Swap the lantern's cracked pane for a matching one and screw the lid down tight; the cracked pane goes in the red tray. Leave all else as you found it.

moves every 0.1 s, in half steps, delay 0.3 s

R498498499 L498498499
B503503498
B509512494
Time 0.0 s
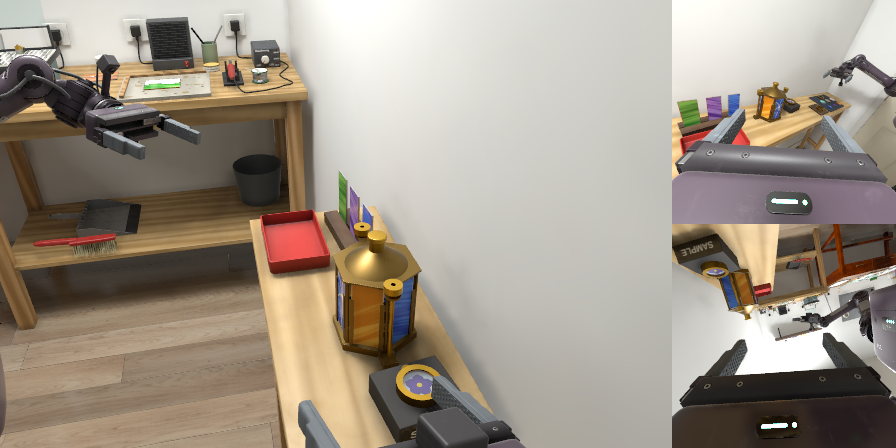C531 R510589333462524589408484465110e469579235 L438585456585514450452483414110e326593436

B518524488
L497504510 B527534482
B533542478
B536546476
B536546475
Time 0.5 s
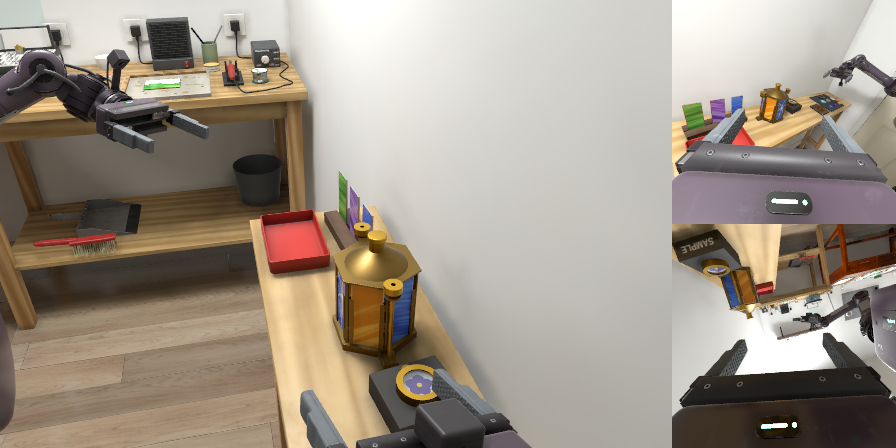C531 R511589337464524590407484467110e467579240 L441584461584514448450483415110e329593444

R498500495 B534543477
B530538480
B523529484
B514518490
B506507496
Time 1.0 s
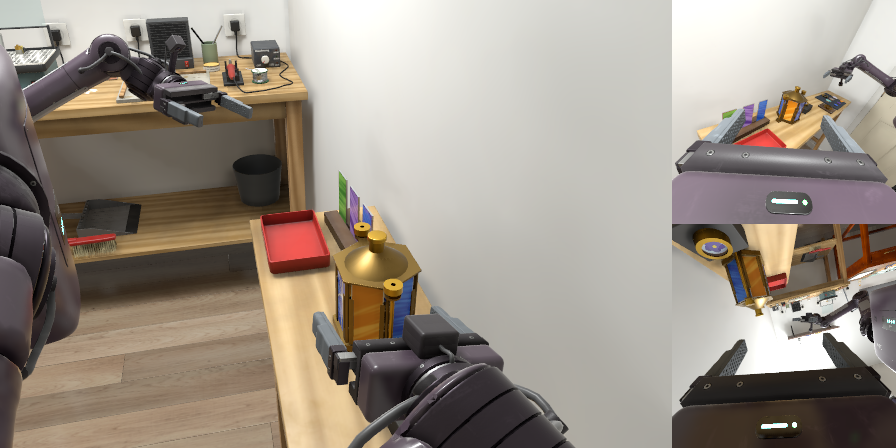C531 R513589359472525593404484476110e461579264 L455585490579513440442483420110e341593480

hold
hold
hold
hold
hold
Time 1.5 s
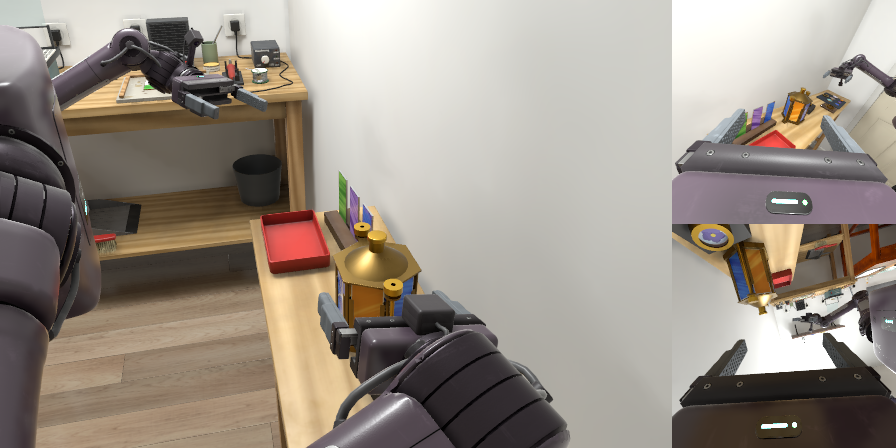C531 R514589364474524594404484478110e459579273 L459585495577514438440483422110e346593492

hold
hold
hold
hold
R490502522496508500460
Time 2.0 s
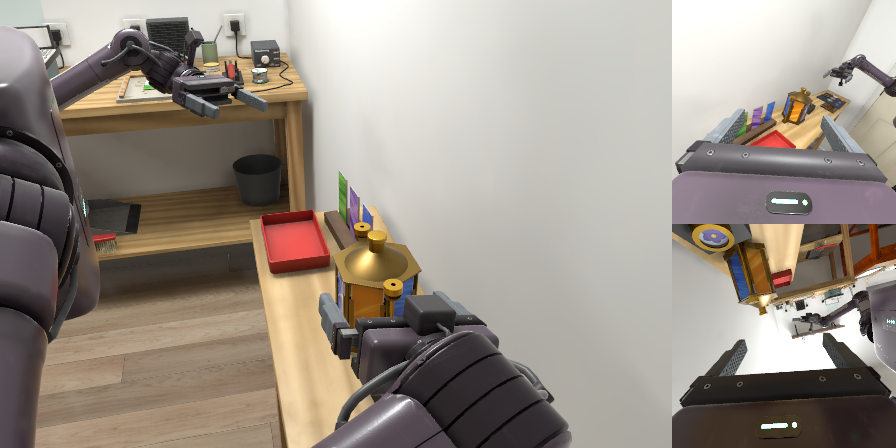C531 R514589364474524594404484478110e459579273 L460585496577514438440483422110e346593492

R480506546492516503460
R470508568488524503460
R465508583485530504500
R464508589483532503460
R466510586483532503460
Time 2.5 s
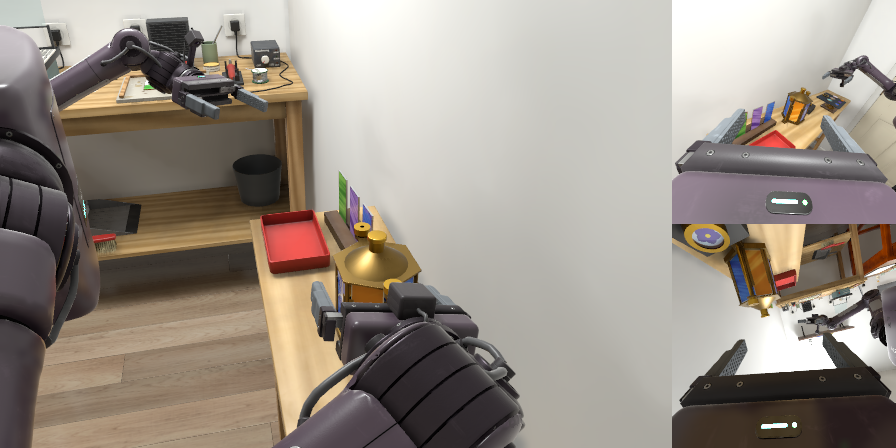C531 R511590371482528594403482486110e456584274 L460585496577514438440483422110e346593492

R473510576480532506469
R481510562479530508500e549498513
R492510540481524507500e561536545
R498508523484516506500e562560565
R501506516484512506500e565542564
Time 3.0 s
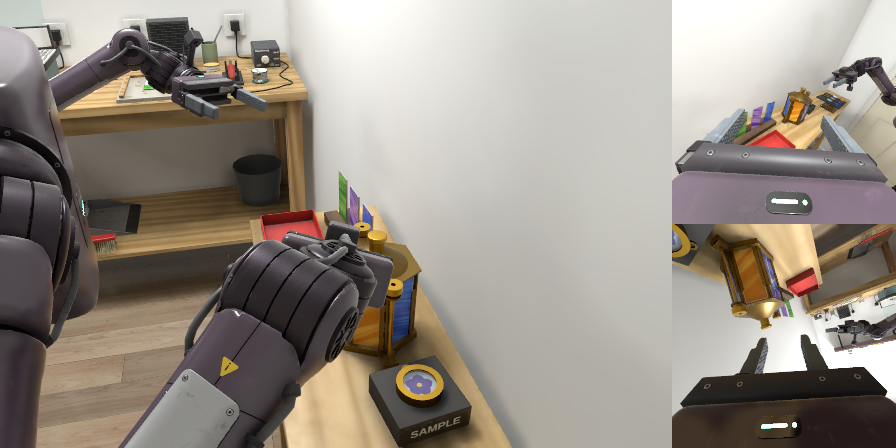C531 R503593393507545589404478518045e454592277 L459585496577514438440483422110e346593492

R505506513481510507500e571490532
R510506507478510509500e580426496
R515508501475512510500e579390483
R520508496477514511500e568404497
R518506495477512511500e564446528
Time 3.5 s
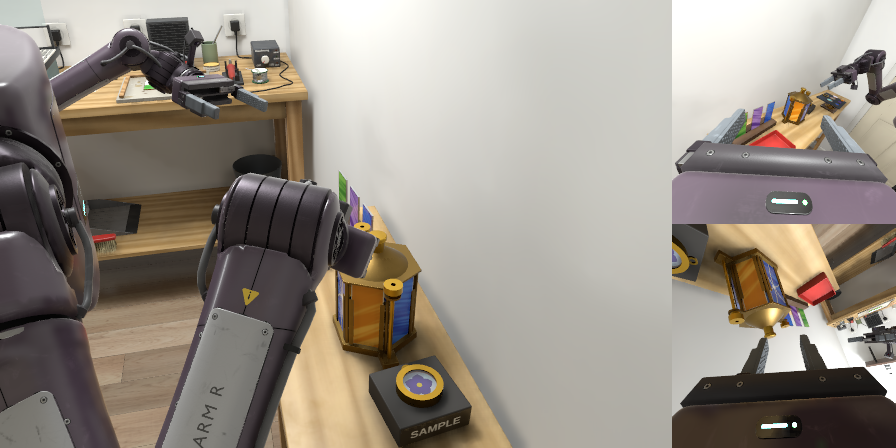C531 R503595400516559579409477535045e471598290 L459585496577514438440483422110e346593492

R515504496478510509500e560474546
R513504500480510508500e552460540
R513506500480510510500e545436526
R514504498480510510500e540424523
R512502497480508508500e533424524
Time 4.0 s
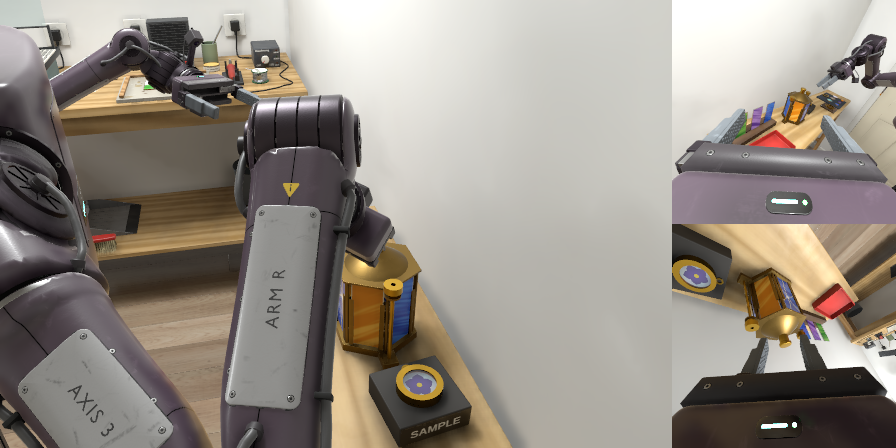C531 R508597400517577562416478550045e490579293 L459585496577514438440483422110e346593492

R512504497480508508500e530426530
R515504496478510509500e527424533 Le503500504
R517504497474512512500e528420544
R517504497472512513500e523412553
R520506496472514513500e516412559
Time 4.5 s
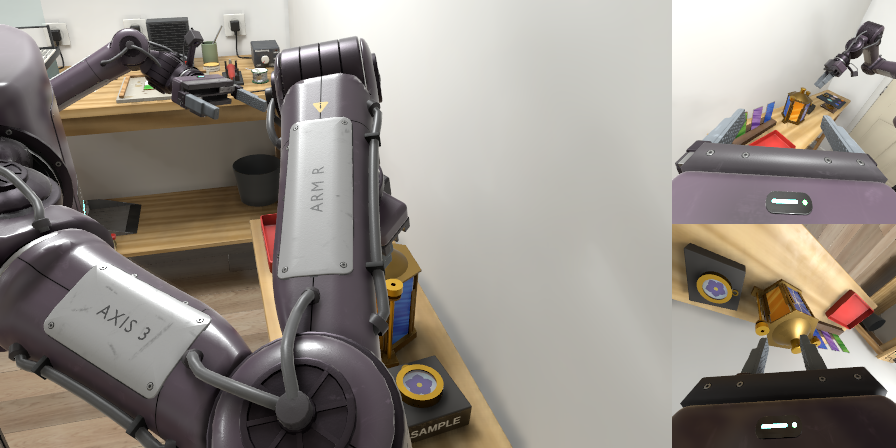C531 R512599401514589544424482562045e500560299 L459585496577513438440483422110e346593492

R520506496470516512500e512416563
R518504495469514514500e507420574
R518504495470514512500e502428579
R516502494475512510500e499444568
R511502496483518507500e495456553
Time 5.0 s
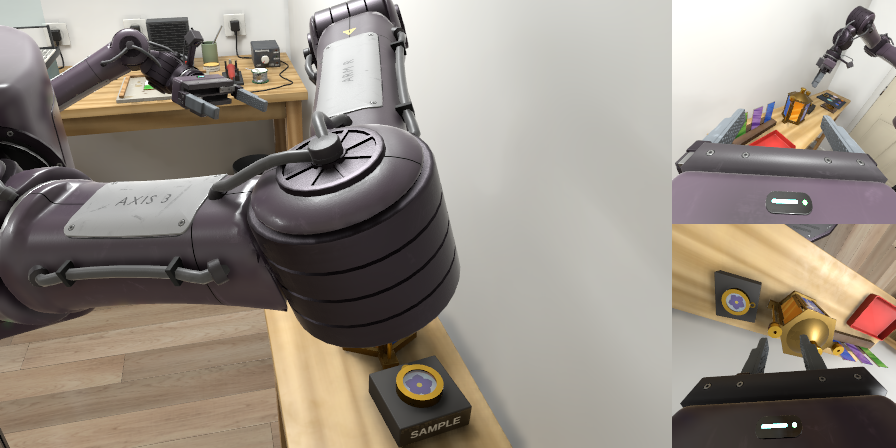C531 R518601400507598517434491575045e505537314 L459585496577513438440483422110e346593492

R504500495491552505500e484456532
R500500496497586501500e476450517
R499498497500600500500e477454511
R499498497503604499500e485470508
R499500497501604498500
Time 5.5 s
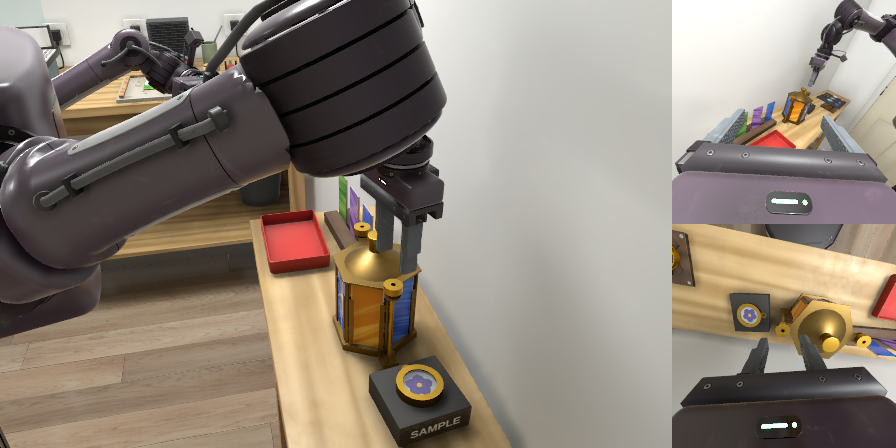C531 R521601400500600499462500593045e503521329 L459585496577513438440483422110e346593492

R499500497500604500500e500500504
R499500497502604501500e497498505
R499498497500604500500
R497498496500604500500e500498504
R499500497500604500500
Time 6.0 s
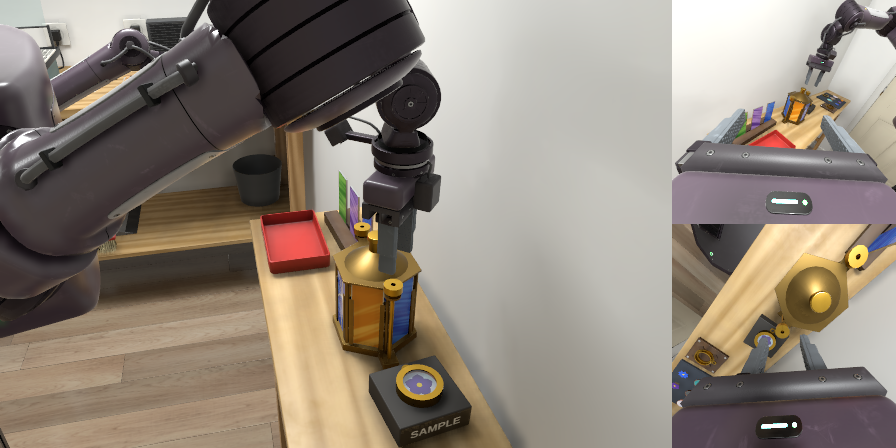C531 R521601400500600500556500583045e500515330 L459585496577513438440483422110e346593492

R499500497500602500500e503502504
R499500497500592500500e496494505
R499498497500556500500
hold
hold
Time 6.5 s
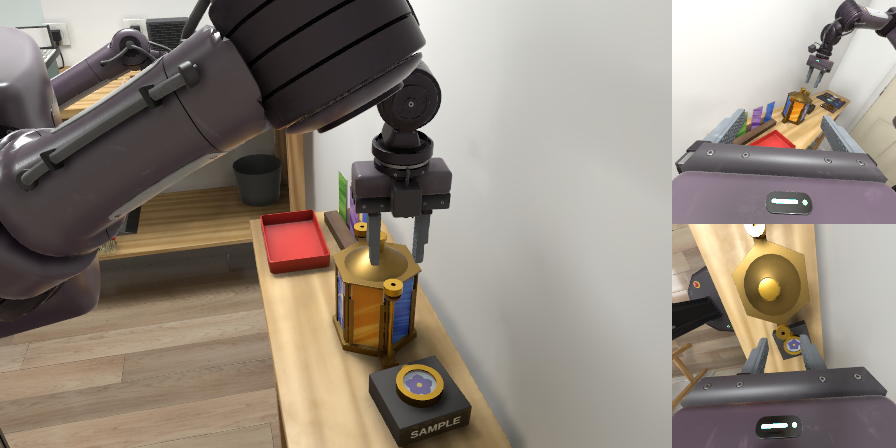C531 R521601400500600500600500501045e500515330 L459585496577513438440483422110e346593492

R500500496500500500500
hold
R497504496501500498490
R497520496
R496538494
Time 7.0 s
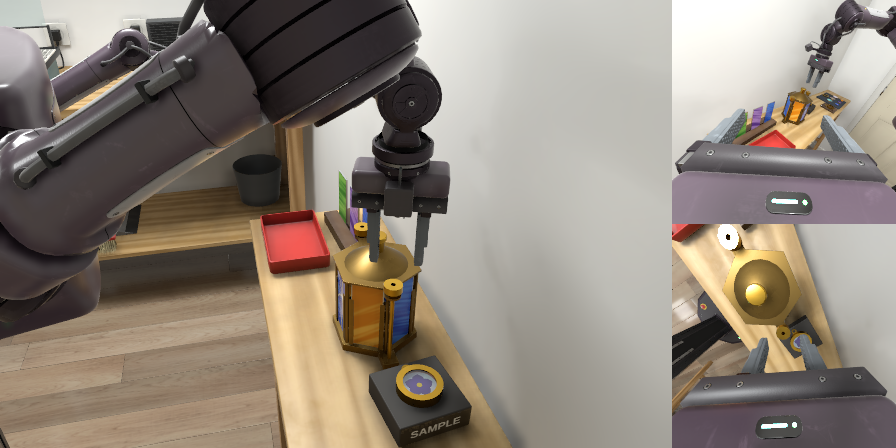C531 R521601400500600499599500485045e499515330 L459585496577513438440483422110e346593492

R496548494
R498546495502500501500e511516505
R497534496
R497522496501500498465
R499510497501498498500
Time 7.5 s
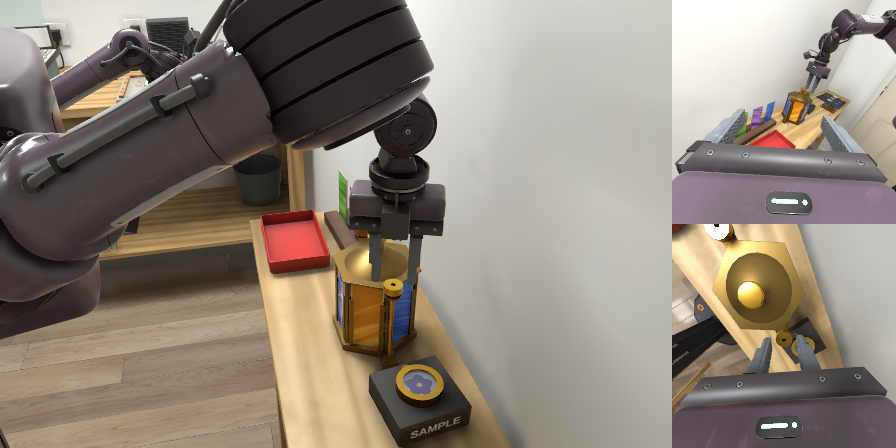C531 R521610400500600500599500485035e501518330 L459585496577513438440483422110e346593492

hold
hold
R499502497500490500500
R499502497500452500500
R499502497499412502500
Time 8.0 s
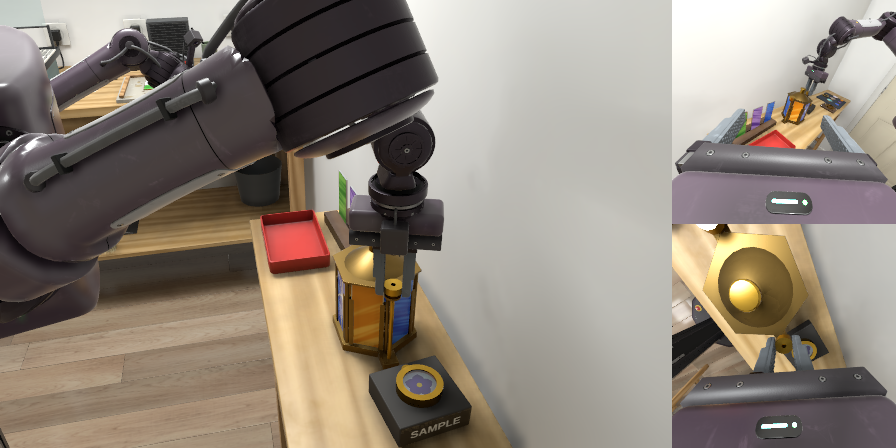C531 R521614399501600500599499485023e502519330 L459585496577513438440483422110e346593492

R499502497499392502500e500498504
R497502496500388500500
R497502496500388500500e502502505
R497502496500388500500
R497502496500388500500
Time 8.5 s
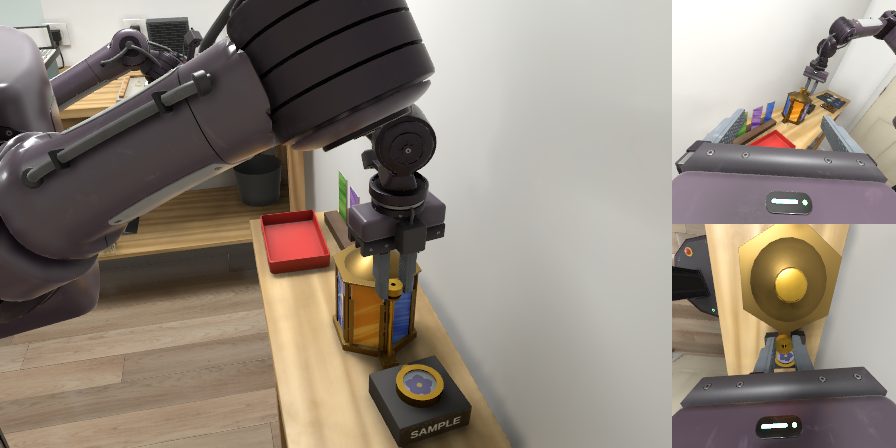C531 R521614399500600501587499548023e502518331 L459585496577513438440483422110e346593492

R497502496500386500500e504504506
R497502496500388500500
R497502496500388500500e504506506
R497502496500388500500
R497502496498388499500e504504506
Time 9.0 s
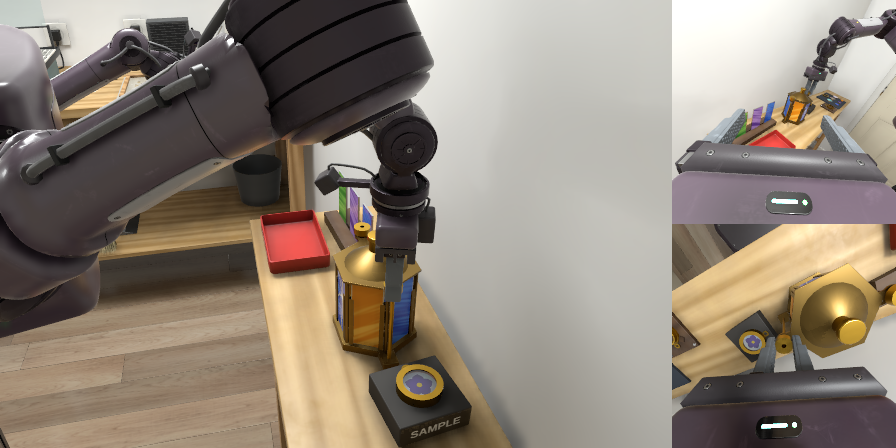C531 R521614400500600501502499600023e501518331 L459585496577513438440483422110e346593492

R497502496498388499500
R497502496500388500500e501500507
R497502496500388500500e503506504
R498502495500386500500
R498502495500386500500e503504504
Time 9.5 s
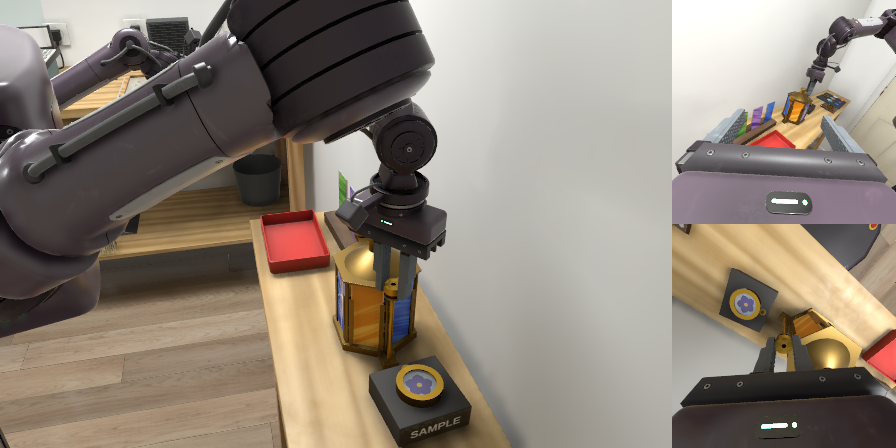C531 R521614400500600500415500552023e502517331 L459585496577513438440483422110e346593492

R498502495500388500500
R498502495500388500500e502504505
R498502495498388499500e504506506
R500502496500388500500
R500502496500396500512
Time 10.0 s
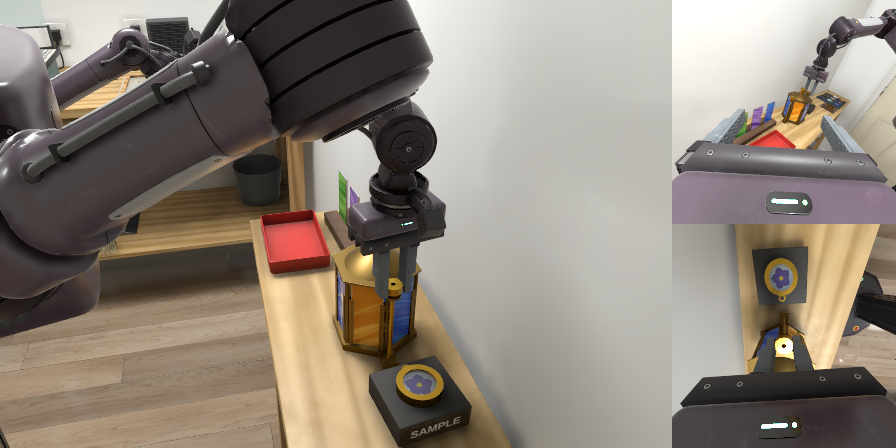C531 R521614400500600500412500452023e501517331 L459585496577513438440483422110e346593492

R500502496500434500500
hold
hold
R499500497500506500500
R496498498500546500500
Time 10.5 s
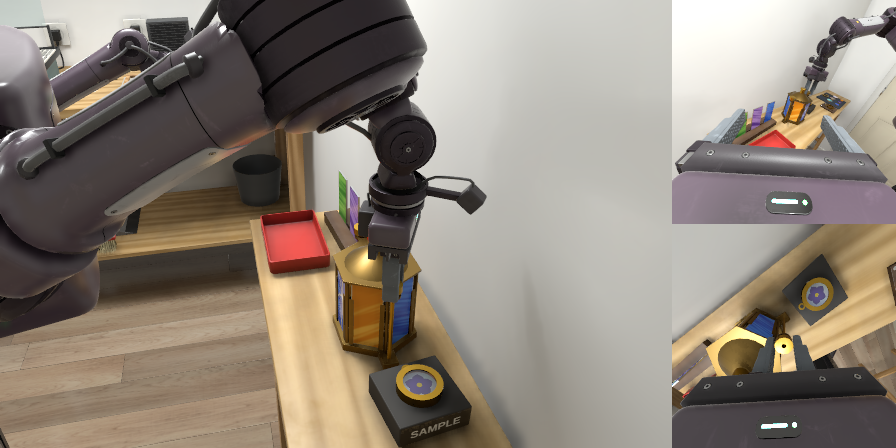C531 R521614399500600500475500403033e501516332 L459585496577513438440483422110e346593492

R496498498500588500500
R499498497500606500500e509516500
R500500496500610500500
R499498497500612500500
R499500497500612500500
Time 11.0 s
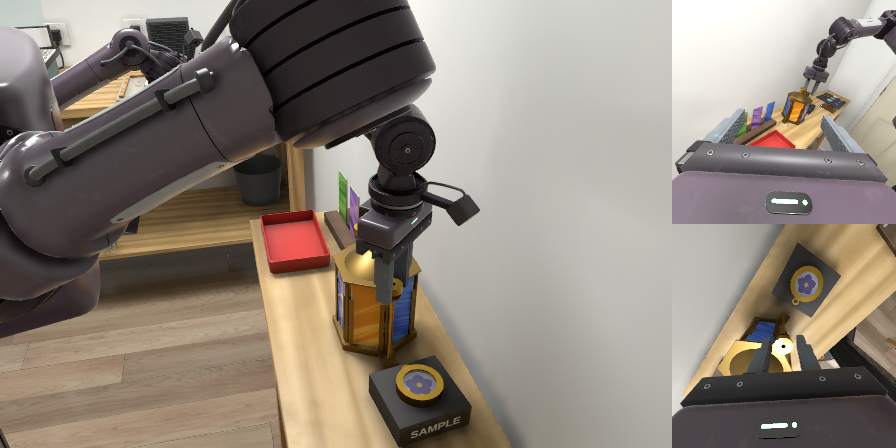C531 R520614399500600500436500423035e502518331 L459585496577513438440483422110e346593492

R499500497500610500500
R499500497500610500500e506514501
R499498497501610498500e498496504
R499498497501610498500
R497498496500610500500e504508502
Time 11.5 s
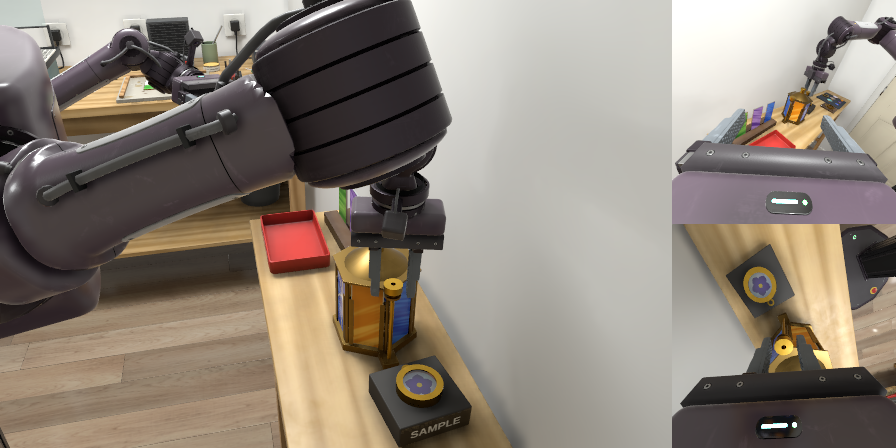C531 R521614399499600500401499517035e504524330 L459585496577513438440483422110e346593492

R499500497500612500500e499496506
R501498498500612500500
R499498497500610500500e503504504
R497500496500610500500e498494504
R497500496500610500500
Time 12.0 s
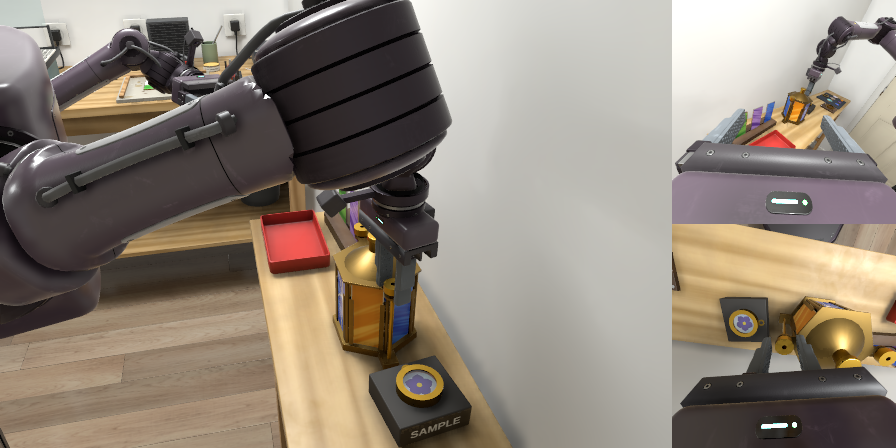C531 R521614399500600500465500594035e504524329 L459585496577513438440483422110e346593492

R499500497500612500500e504506502
R499500497500612500500e498496504
R499498497500610500500
R499498497500610500500e501500503
R499500497500610500500e499494506
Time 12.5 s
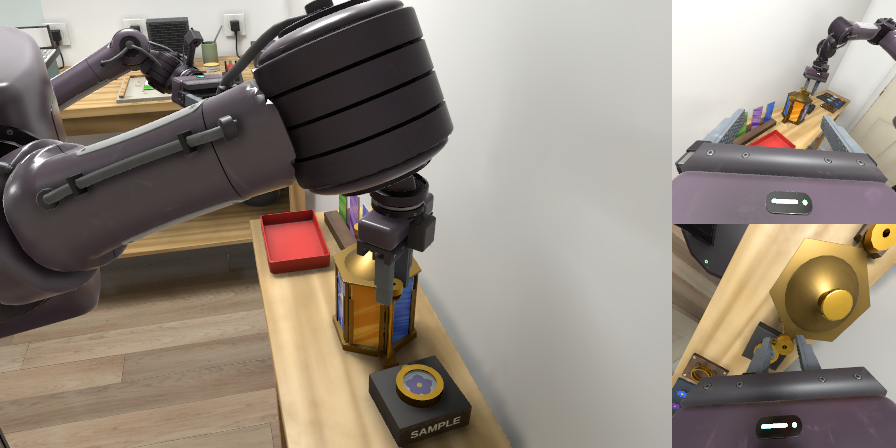C531 R521614399500600500564500577035e505525329 L459585496577513438440483422110e346593492

R499500497501604498500
R499498497500564500500
R499498497500522500500
R499500497500504500500
R499500497500500500465
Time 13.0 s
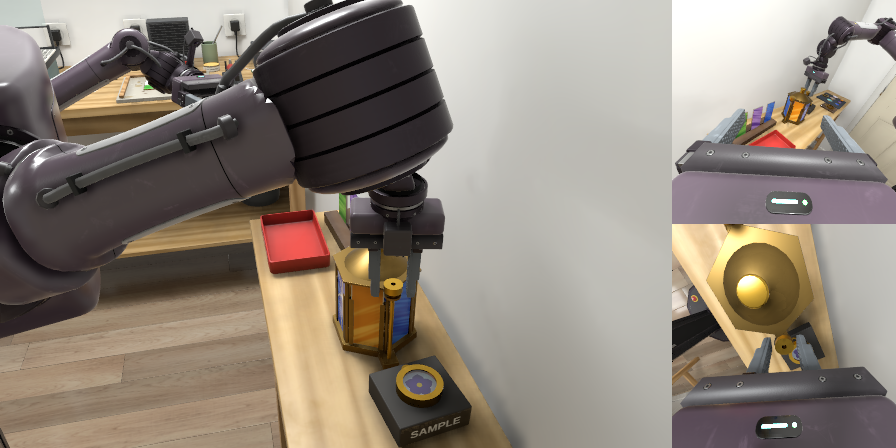C531 R521614399500600500599500490035e505524329 L459585496577513438440483422110e346593492

hold
hold
hold
hold
hold
R499500497500492500500
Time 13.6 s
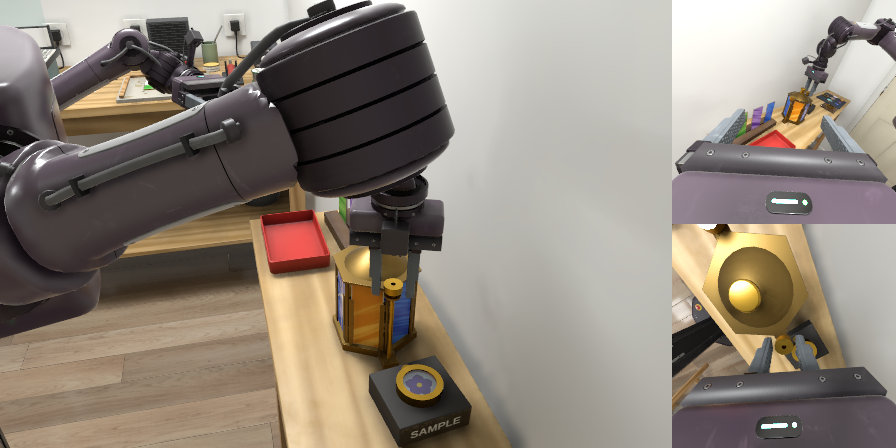C531 R521614400500600500599500486026e505525329 L459585496577513438440483422110e346593492

R499500497500454500500e496490505
R499500497500412500500
R497500496500392500500
R497498496500390500500e492480507
R497500496500390500500
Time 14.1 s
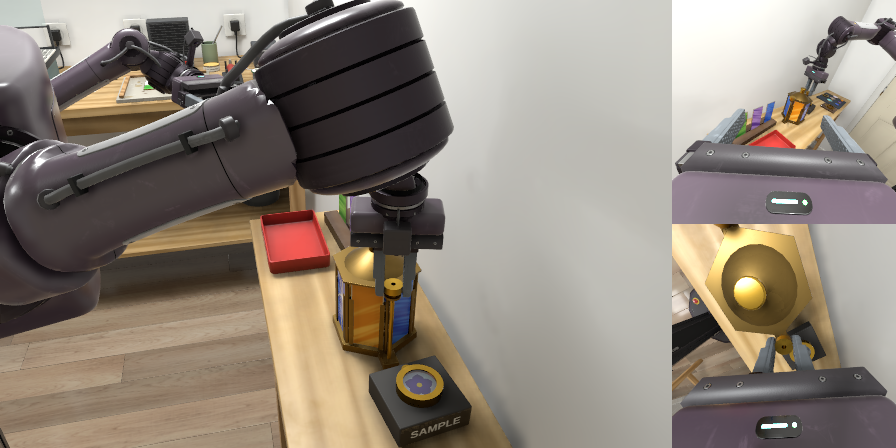C531 R521614400500600500600500501024e505524329 L459585496577513438440483422110e346593492

R497500496500390500500e490480511
R497500496500390500500
R497500496500390500500e499496506
R497498496499388502500
R497498496499388502500e502502505
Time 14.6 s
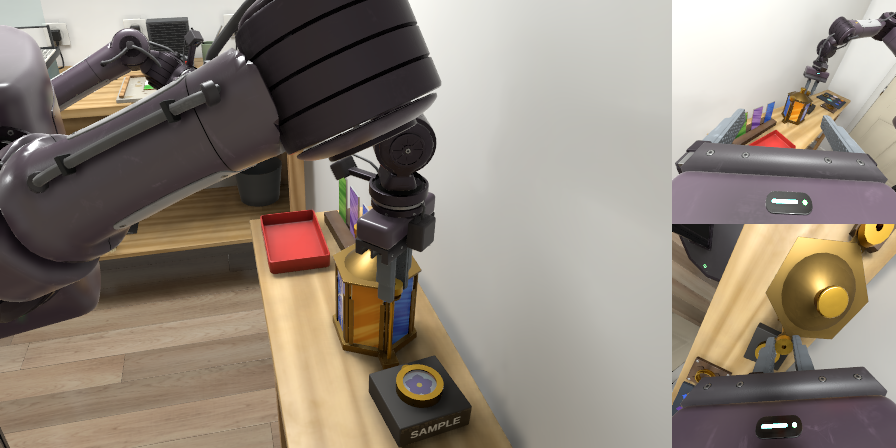C531 R521614400500600500551500586024e502519331 L459585496577513438440483422110e346593492

R497500496500390500500
R497500496500390500500e500498504
R497500496500388500500e505504504
R497500496500390500500
R497500496500390500500e503504504
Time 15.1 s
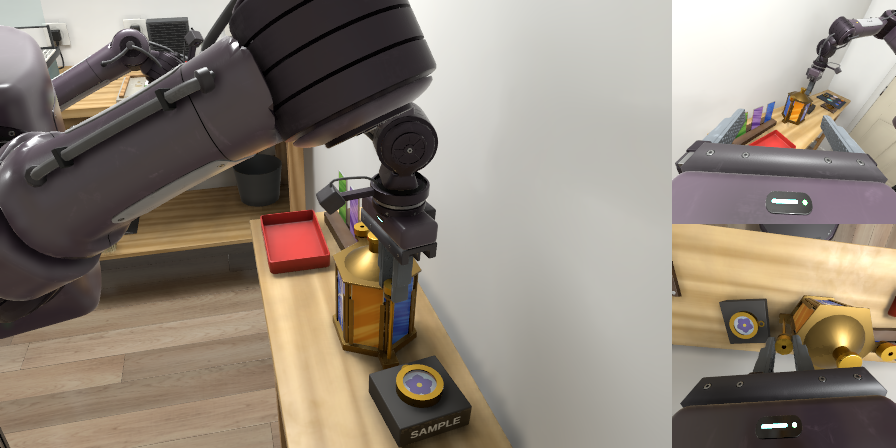C531 R521614400499600500451500587024e501518331 L459585496577513438440483422110e346593492

R497498496500390500500
R497500496500388500500
R497500496500388500500e503504504
R497500496500390500500
R499500497499390502500e504506502
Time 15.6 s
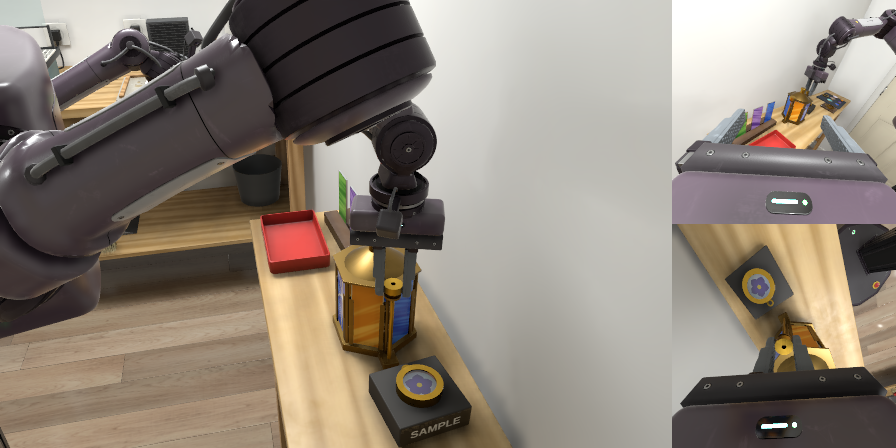C531 R521614399500600499400500502024e501517332 L459585496577513438440483422110e346593492

R499498497499390502500
R499498497500400500511
R499500497500436500500
R499500497500476500500
hold
